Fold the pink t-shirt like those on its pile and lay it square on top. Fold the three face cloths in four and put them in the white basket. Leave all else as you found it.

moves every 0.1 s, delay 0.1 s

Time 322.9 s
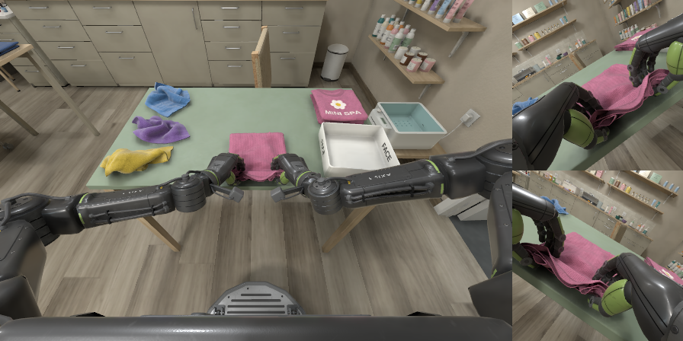C551 R512624341471589534485460590017t515533623i521566625m504566625r488566622l472567609e600561293 L483624342530589533479540411026t515476624i521435625m504434625r487435622l472433610e389585283 E500552

R500500499498500499500t501511497r500497500 L499502499497500501500t501482496i500508497m500502498
R500501499497500499500m500498500l501499500 L499502499497500501500t502476493i500511496m500504498r500503500l500503500
R500501499497500499500t501509497i500493498m500497500r500497500l501498500 L500500499498500501500t501485495i500507498r500503500l500503500
Rt501511496i499491498m500496500 L500500499498500501500t500497500i500502500m500502500r500504500
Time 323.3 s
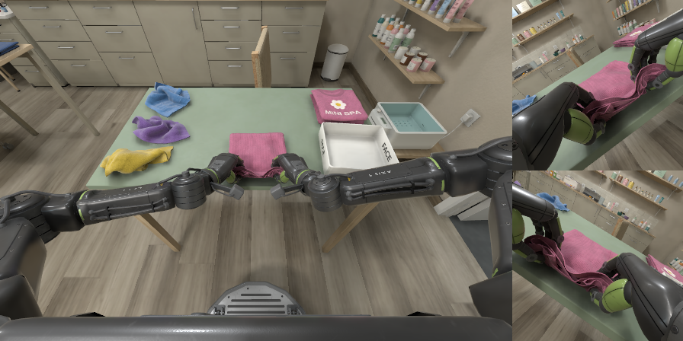C551 R512625341472591531485464592007t516542621i521563624m504565624r487564622l472565609e600560294 L483625342529591530479536409006t516460620i521442623m504437624r487437622l472437610e390584284 E500552

R501501499499500500500t502515494i499489497m500495499l500498500 Lt500496500i499504500m500503500l500502500
Rt502518492i499487496m501494498r500497499 Lt501491497i499507498m500504499r500504499l500502500
Rt503521489i500484495m501492497r500496499l500498500 Lt501487495i499510497m500506499r500505499l500503500
Rt503522488 Lt502483493i500512496m500507498
Rt503522489 Lt502481491i500513495m500508497
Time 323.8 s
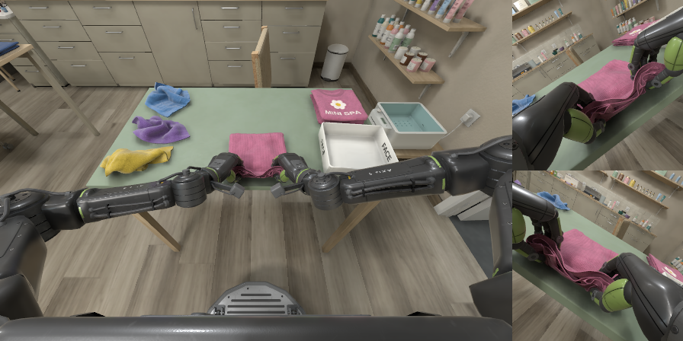C551 R512624341472591530484464592005t516543621i521563624m504564624r487563622l473562609e600559294 L483625342529591528478535409005t516460621i521442624m504438624r487439622l472439610e390584285 E500552

Ri498483494l500499500 Lt503477489i499515494m501508497r500504499l501502500
Rm500492498r500497500 Lt503477489i499516494m501509497
Rt503523489r500496500l500499500 Lr501504499l500502500
Rt503523488i500482494m500492497 L500500499t503477489
R501501499i500482494m500492497l500499500 Lt502476488i498517493m500509497r500505500l500502500
Rm500491497l500499500 Lt502475488
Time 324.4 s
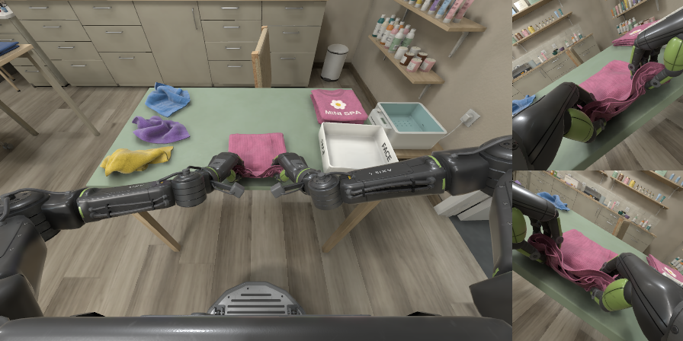C551 R512624341472591531484464592004t516544622i521563625m504563625r487561623l473560609e600559294 L483624342529591529478535409002t517459622i523443625m504441625r488443622l472443609e390584285 E500552

Ri498481493 Li497518493l500502500
R500502498r500497499l500499500 L499501498m501509497
Rt503524487 Lt503475487i499519492m501510496r501507497
Rr500497499 Lt503474487l500501500
Li499519492
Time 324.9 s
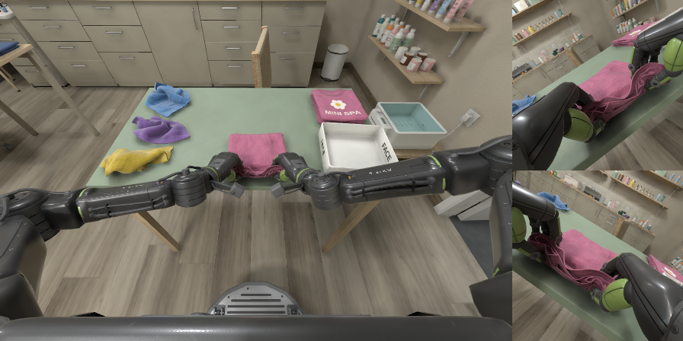C551 R512624341471591531484464592003t516543622i520563625m504562625r487560622l473559609e600559294 L483624342529591529478535409002t516459622i520443625m504442625r487445623l472446610e390584285 E500552

Lt502473487l500501500
R501499499 L500499500500499499500i496519492
R501495501 L499495501
R501491502501500500500 L499491502501499499500m500510496
